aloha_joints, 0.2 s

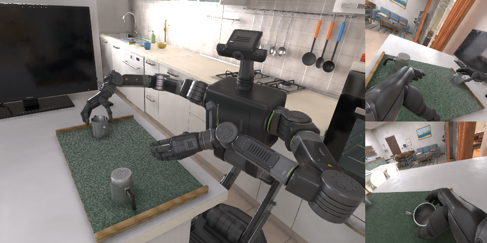R joints 130 104 -110 105 -66 49 -150, 451 -443 87, 25 72 -65, 95 -32 0, 80, tips 15 0 124, 21 95 125, 4 96 125, -13 96 122, -28 95 107. L joints 94 41 -80 132 -132 43 -58, 397 -70 123, -16 -87 -47, -99 17 2, 96, tips 15 12 123, 21 -106 124, 3 -106 125, -13 -107 122, -28 -103 103. Torso joints 194. Base. Camera 895 447 561, -66 -60 -45, -69 72 6
[1.641, 0.723, -1.397, 2.313, -2.311, 0.750, -1.008, 1.00, 0.015, 0.012, 0.123, 0.021, -0.106, 0.124, 0.003, -0.106, 0.125, -0.013, -0.107, 0.122, -0.028, -0.103, 0.103, 2.261, 1.817, -1.920, 1.831, -1.154, 0.854, -2.620, 0.84, 0.015, 0.000, 0.124, 0.021, 0.095, 0.125, 0.004, 0.096, 0.125, -0.013, 0.096, 0.122, -0.028, 0.095, 0.107, 0.194, 0.000, 0.000, 0.000]

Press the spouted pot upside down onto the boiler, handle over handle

[1.633, 0.724, -1.400, 2.311, -2.318, 0.746, -1.009, 1.00, 0.015, 0.012, 0.123, 0.021, -0.106, 0.124, 0.004, -0.106, 0.125, -0.013, -0.107, 0.122, -0.028, -0.104, 0.102, 2.312, 1.831, -2.008, 1.833, -1.166, 0.828, -2.642, 0.84, 0.015, -0.001, 0.124, 0.021, 0.095, 0.125, 0.004, 0.095, 0.125, -0.013, 0.095, 0.122, -0.027, 0.095, 0.107, 0.195, 0.000, 0.000, 0.000]
